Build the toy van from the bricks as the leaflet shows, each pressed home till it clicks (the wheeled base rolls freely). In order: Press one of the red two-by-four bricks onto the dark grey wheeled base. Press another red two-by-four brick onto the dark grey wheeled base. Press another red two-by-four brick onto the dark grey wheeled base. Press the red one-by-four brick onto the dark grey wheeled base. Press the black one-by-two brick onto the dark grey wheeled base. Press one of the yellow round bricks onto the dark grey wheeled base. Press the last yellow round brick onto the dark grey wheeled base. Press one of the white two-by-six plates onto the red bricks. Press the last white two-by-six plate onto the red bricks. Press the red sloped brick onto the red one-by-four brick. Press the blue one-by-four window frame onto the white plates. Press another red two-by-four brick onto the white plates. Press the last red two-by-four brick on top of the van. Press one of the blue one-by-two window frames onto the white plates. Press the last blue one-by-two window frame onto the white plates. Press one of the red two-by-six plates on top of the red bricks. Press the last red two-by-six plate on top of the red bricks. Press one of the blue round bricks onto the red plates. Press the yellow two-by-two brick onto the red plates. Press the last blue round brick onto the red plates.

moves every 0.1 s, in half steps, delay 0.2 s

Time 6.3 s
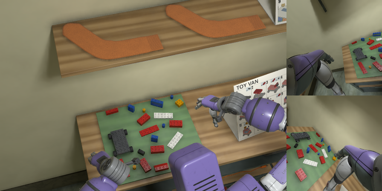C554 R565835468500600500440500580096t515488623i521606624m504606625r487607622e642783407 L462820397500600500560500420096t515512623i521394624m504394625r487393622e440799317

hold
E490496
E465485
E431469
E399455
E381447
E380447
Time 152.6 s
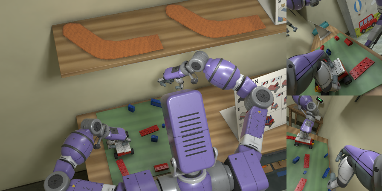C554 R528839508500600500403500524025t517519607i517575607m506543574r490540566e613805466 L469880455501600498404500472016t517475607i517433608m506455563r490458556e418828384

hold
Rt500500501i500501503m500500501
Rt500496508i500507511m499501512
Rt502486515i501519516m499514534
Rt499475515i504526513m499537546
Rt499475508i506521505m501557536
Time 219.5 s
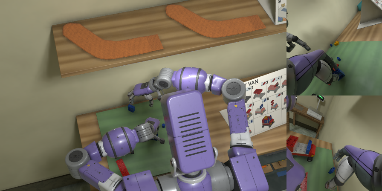C554 R494855499500600500403500523075t515502624i524591625m506592625r490540566e586795469 L508877470501600504465504406011t515466624i524440626m506441626r490460560e431833410

L458450488498536499500r500499498
L453454489498538499500
L448458487500538500500
L446462487500538500500r500499498
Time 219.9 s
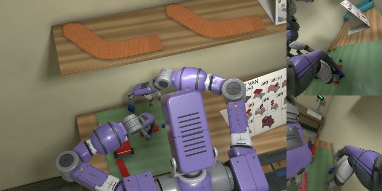C554 R494855499500600500403500524075t515502624i524591625m506592625r490540566e586795469 L500866468502600503441504419011t515466624i524440626m506441626r490459558e424824402

L444466486500538500500
L442468485500538500500e483480464
L438474484500538500500
L438480482500538500500
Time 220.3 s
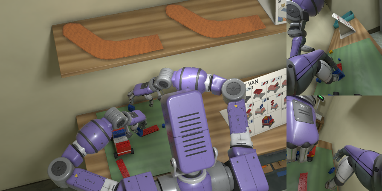C554 R494855499500600500403500524075t515502624i524591625m506592625r490540566e587796469 L486857465503600503420504440011t515466624i524440626m506441626r490458556e420820393

L437484482500538500500
L430490482499538502500
L428496482498534501500
L440512485498526501500
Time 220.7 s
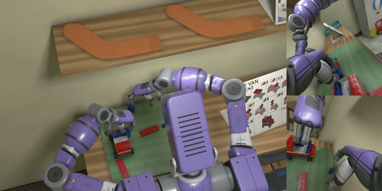C554 R494855499500600500403500524075t515502624i524591625m506592625r490540566e587796469 L475855462504600502408504460011t515466624i524440626m506441626r490458556e419820388

L457524490500516500500
L479520494500508500500
L492508498
hold
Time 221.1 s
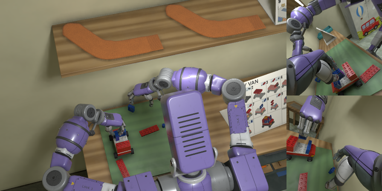C554 R494855499500600500403500524075t515502624i524591625m506592625r490540566e587796469 L465858459504600501404505473011t515466624i524440626m506441626r490458556e418821386

L502502501499500502500
L500500500
L500502500
L500514500502506501500
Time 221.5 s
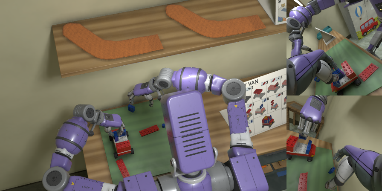C554 R494855499500600500403500524075t515502624i524591625m506592625r490540566e587796469 L465858459504600501404504473011t515466624i524440626m506441626r490458556e418821386

L501528498502510499500
L501534498
L500530500
L501526498e499500496
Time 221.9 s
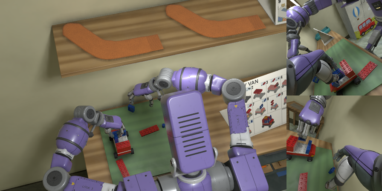C554 R494855499500600500403500524075t515502624i524591625m506592625r490540566e586796469 L465862459504600502403505477011t515466624i524440626m506441626r490458556e418823386

L501522498
L501516498
L501516498
L501510498
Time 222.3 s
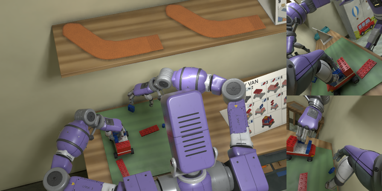C554 R494855499500600500403500524075t515502624i524591625m506592625r490540566e586796469 L465867459504600502403504477011t515466624i524440626m506441626r490458556e418824386

L501508498
hold
L500502500
hold
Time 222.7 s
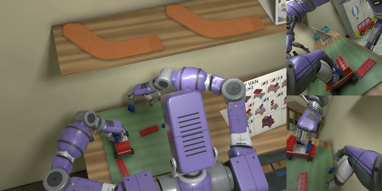C554 R494855499500600500403500524075t515502624i524591625m506592625r490540566e586796469 L466869458504600502403505477011t515466624i524440626m506441626r490458556e418824385

hold
hold
Lt500486496i498508497r500499500
L500502500t501482494i498510496m500510496
L500504500t501480493m500510495
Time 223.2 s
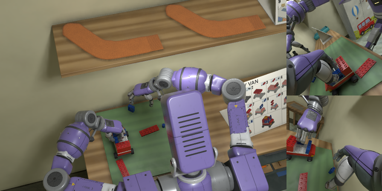C554 R494855499500600500403500524075t515502624i524591625m506592625r490540566e586796469 L465869458504600502403505477011t515466624i524440626m506441626r490458556e418824385

L500508500
L500510500m499509496
L500512500
L500512500
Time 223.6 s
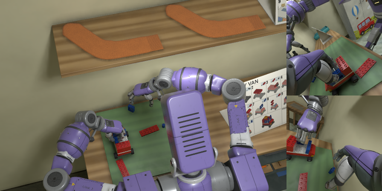C554 R494855499500600500403500524075t515502624i524591625m506592625r490540566e586796469 L466869458504600502403505477010t515467624i524441625m507442625r490457556e418824385

L500512500
hold
R499500502 L500508500
L500504500
L500502500
